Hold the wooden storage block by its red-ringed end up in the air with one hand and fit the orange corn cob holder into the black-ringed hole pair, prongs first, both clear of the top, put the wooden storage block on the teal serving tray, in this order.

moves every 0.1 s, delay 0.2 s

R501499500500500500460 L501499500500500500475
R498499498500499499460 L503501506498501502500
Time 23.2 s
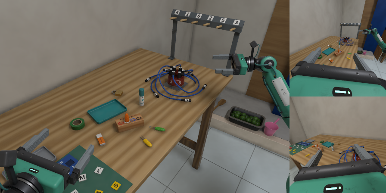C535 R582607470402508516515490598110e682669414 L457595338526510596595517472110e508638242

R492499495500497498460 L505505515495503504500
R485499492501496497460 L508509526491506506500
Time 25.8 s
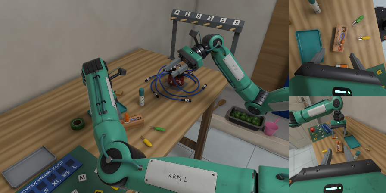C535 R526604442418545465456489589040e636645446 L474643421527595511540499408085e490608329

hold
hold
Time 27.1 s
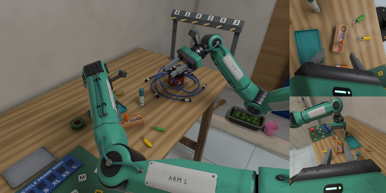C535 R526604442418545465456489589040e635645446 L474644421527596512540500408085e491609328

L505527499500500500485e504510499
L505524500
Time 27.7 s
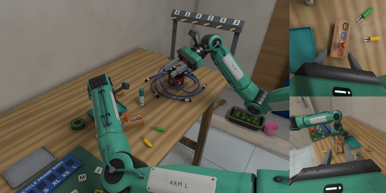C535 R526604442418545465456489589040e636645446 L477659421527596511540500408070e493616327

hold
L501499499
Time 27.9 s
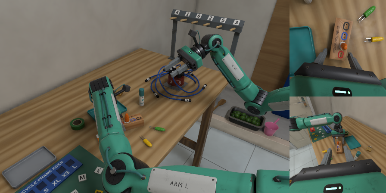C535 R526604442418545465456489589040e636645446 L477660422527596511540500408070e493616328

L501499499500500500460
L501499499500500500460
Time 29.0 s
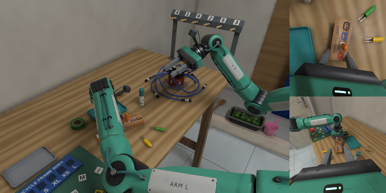C535 R526604442418545465456489589040e636645446 L477661421527596512540500408049e493616327

R491498494500497498500e485495499 L501485500
R480497488501493495500 L501470499
R470496483501491493500 L501456497502497498500
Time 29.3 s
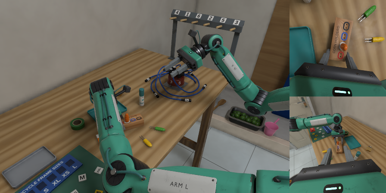C535 R526604442418545465456489589040e634644446 L477660421527596511540500408049e493616327

R464496480501490493500 L503452495504494495500
R462496478502488492500 L505458493506491491500
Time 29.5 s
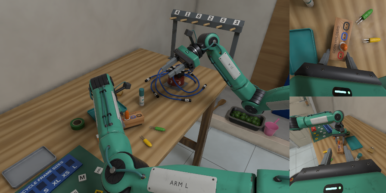C535 R520603439422549460450490586040e626639447 L477653421526596512540500409049e491613327

R462496479502488492500e454468495 L506470492507489489500e494502484
R462497479502489492500e455469490 L506479491508487488500
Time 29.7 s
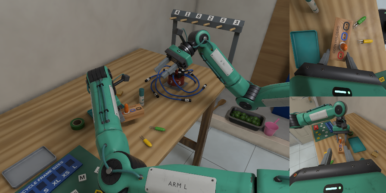C535 R512602434429553454443493582040e617633447 L478642421530594517545502411049e490612324

R463500478501489492500 L506481492508487488500
R468509479501492494500 L506483492508487488500
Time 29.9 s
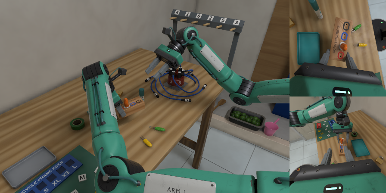C535 R502602429439559448433497574040e608626445 L479636418536589527556503417049e488614319

R473519480501495497500 L506484493508487488500
R482522484501498499500 L506487494507490490500
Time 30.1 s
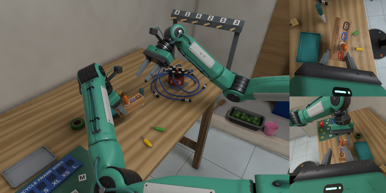C535 R494603424446563444428500569040e600621442 L480633417541584536564502423049e488617315

R490518489 L504490495505493493500
R497511495 L503494498
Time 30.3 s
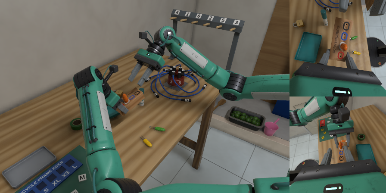C535 R490607421448564443426500568040e597621439 L481631416543579543569501428049e488620310

L502497499501498499500
hold
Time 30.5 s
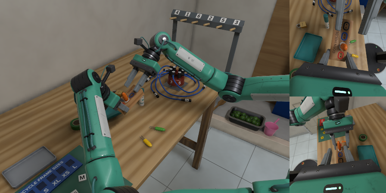C535 R488611419448564443427500568040e597622438 L481629415544576547573500431049e488622309

L501499500500500500500
L501499500
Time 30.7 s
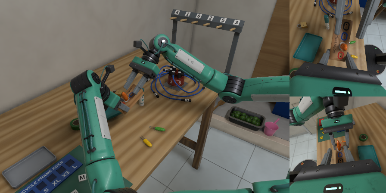C535 R488612419448564443427500568040e597622438 L481629415544576548573500432049e488622308

hold
hold
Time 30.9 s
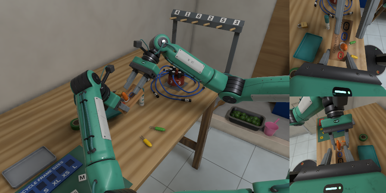C535 R488612419448564444427500568040e597622438 L481629415544576547573500432049e488622309

hold
L502498500
R503498500 L503498501
hold
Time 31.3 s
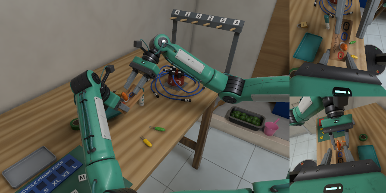C535 R488612419447564444427500568040e597622438 L481629415544576547573500432049e488622309

hold
R501499500
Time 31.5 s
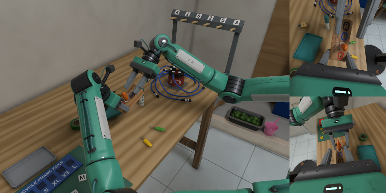C535 R488611419447564444427500568040e598622438 L481629415544576547573500432049e488622309

hold
R499502498500500500490
R495506495500500499500
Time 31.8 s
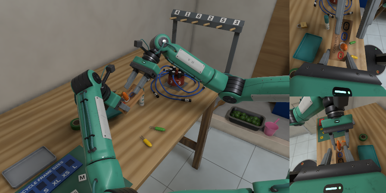C535 R488611419447564444427500568040e598622438 L481629415544576547573500432049e488622309

R491511493
R490513491
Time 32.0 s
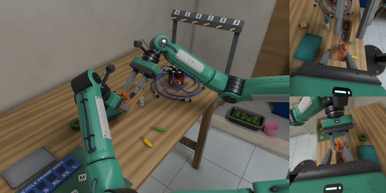C535 R488612418448564444427500568030e597622438 L481629415544576547573500432049e488622309

R491511490e492502490
R494507492500500500500e492501491
